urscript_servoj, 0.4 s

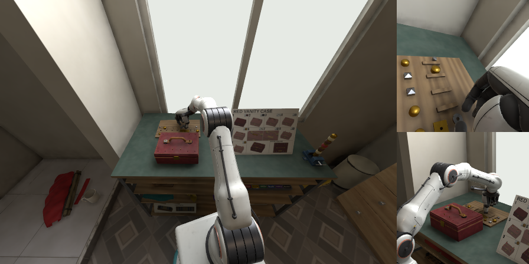R joints 8 50 66 28 47 -71, 841 12 21, -3 10 -99, 89 45 2, 8, tips 24 45 155, 25 88 157, 9 61 105, -14 57 94, -30 56 84. Torso joints 496. Base. Camera 22 131 709, 70 -22 -68, -30 -95 0
servoj([0.1369, 0.8745, 1.1529, 0.4890, 0.8181, -1.2315])
rq_move(239)
set_thumb([0.024, 0.045, 0.155])
set_index([0.025, 0.088, 0.157])
set_middle([0.009, 0.061, 0.105])
set_ring([-0.014, 0.057, 0.094])
set_little([-0.030, 0.056, 0.084])
set_torso([0.496])
set_base([0.000, 0.000, 0.0000])

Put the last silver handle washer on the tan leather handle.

servoj([0.1359, 0.8901, 1.1511, 0.5024, 0.8054, -1.2402])
set_middle([0.009, 0.062, 0.105])
